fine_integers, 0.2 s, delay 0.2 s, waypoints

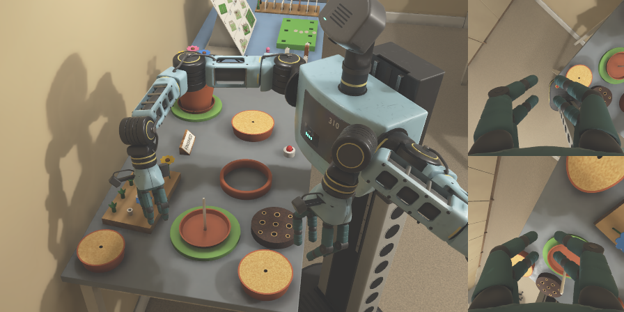R 543 -102 165, 3 34 -94, -8 -94 -34, 23, tips 19 -20 131, 19 20 131, -19 20 131, -19 -20 131. L 358 276 329, 26 0 -96, 0 -100 0, 24, tips 19 20 131, 19 -20 131, -19 -20 131, -19 20 131. Base. Camera 789 736 1038, -38 -68 -63, -87 49 0
54263,-10202,16474,-27936,1244,-221,2340,1857,-1981,13119,1857,1979,13104,-1857,1950,13111,-1857,-1995,13108,35809,27613,32860,31098,27,4170,2374,1857,2016,13099,1857,-1978,13119,-1857,-2001,13090,-1857,1983,13064,0,0,0

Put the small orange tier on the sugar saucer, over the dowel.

54317,-10199,16448,-27935,1231,-182,2341,1857,-2056,13055,1857,1931,13105,-1857,1920,13042,-1857,-2041,13090,35873,27584,32912,31115,23,4170,2404,1857,2034,13104,1857,-1996,13154,-1857,-1935,13042,-1857,2014,13072,2935,2511,1545
